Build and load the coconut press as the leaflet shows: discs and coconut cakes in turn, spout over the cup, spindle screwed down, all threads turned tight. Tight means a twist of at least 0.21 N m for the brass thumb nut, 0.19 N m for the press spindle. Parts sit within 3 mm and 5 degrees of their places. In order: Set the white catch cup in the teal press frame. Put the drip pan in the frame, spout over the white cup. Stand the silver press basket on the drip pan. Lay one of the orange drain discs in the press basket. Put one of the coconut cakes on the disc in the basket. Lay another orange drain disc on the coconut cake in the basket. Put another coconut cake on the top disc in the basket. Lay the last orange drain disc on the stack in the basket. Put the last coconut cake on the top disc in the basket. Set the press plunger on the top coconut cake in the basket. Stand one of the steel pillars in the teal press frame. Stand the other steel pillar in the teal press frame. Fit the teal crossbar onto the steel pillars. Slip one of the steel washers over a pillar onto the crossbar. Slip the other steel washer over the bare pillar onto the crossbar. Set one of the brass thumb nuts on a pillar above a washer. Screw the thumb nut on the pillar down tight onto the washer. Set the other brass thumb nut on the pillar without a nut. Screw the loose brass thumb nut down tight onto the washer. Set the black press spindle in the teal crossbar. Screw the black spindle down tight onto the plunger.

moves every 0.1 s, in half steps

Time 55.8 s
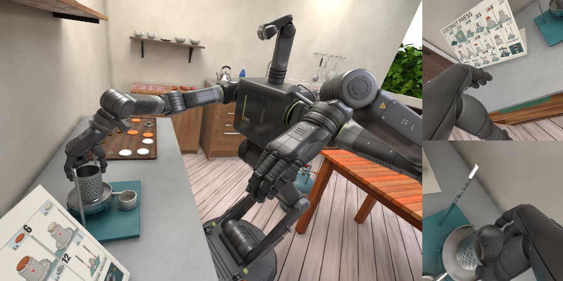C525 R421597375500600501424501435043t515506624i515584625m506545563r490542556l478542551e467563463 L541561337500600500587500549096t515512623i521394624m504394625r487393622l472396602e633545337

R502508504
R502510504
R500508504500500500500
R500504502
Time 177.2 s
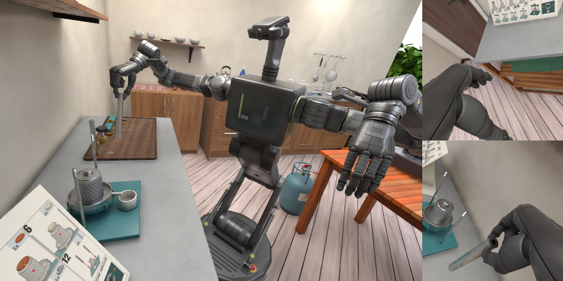C525 R423553437485595472453469417005t516532624i516561625m507544566r490541558l480538554e446549542 L589561351500600500560500580096t515512623i521394624m504394625r487393622l472396602e673545387

R551460411
R549458404
R546460400
R538460399
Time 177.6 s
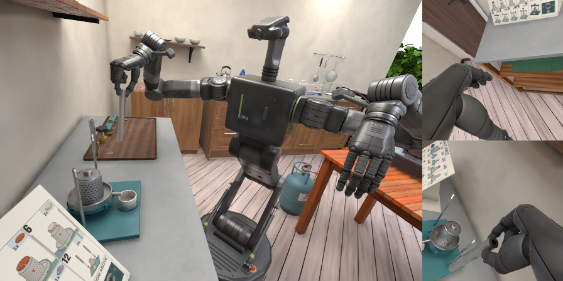C525 R433545417485595473453469417005t516532624i516561625m507544566r490541558l480538554e436559510 L588561350500600500560500580096t515512623i521394624m504394625r487393622l472396602e673545387

R530462398
R521464398
R513468397
R507470396
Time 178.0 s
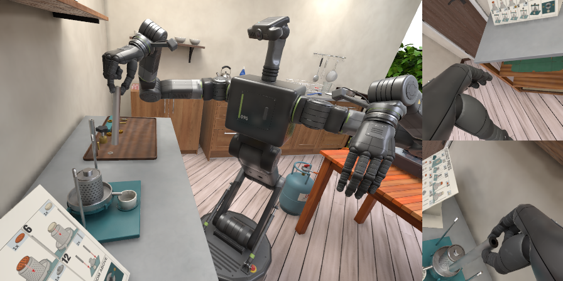C525 R437538395485595473453470417005t516532624i516561625m507544566r490541558l480538554e437555484 L588561350500600500560500580096t515512623i521394624m504394625r487393622l472396602e673545387

R501470396
R495472400
R488476404
R483482412
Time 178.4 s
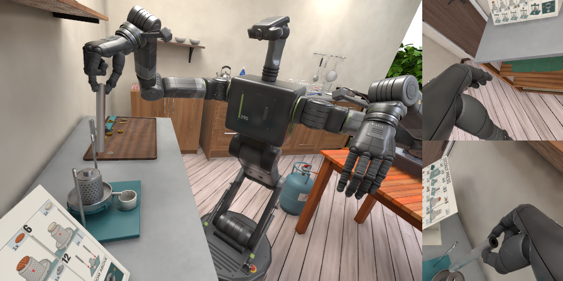C525 R436532373485595474453470417005t516532624i516561625m507544566r490541558l480538554e443547465 L589561350500600500560500580096t515512623i521394624m504394625r487393622l472396602e673545387

R481486422
R481492438
R482500451
R484504467
